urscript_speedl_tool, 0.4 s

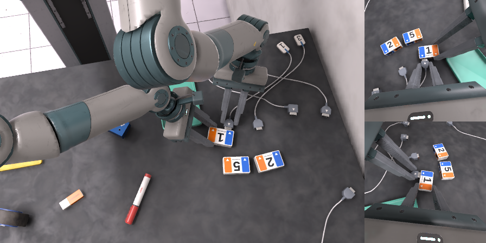R 78 877 268, 57 82 -11, -18 0 -98, 44. L 135 873 312, -8 87 -49, -99 1 17, 26. Base. Camera 1698, 0 94 33, 100 0 0

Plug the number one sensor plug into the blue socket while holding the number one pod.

speedl(in_tool([0.000, 0.000, 0.000, 0.00, 0.00, 0.00]), a=5) # right
rq_move(192) # right
speedl(in_tool([0.026, -0.002, 0.018, -0.04, 0.03, 0.08]), a=5) # left
rq_move(227) # left
set_base([0.000, 0.000, 0.000])
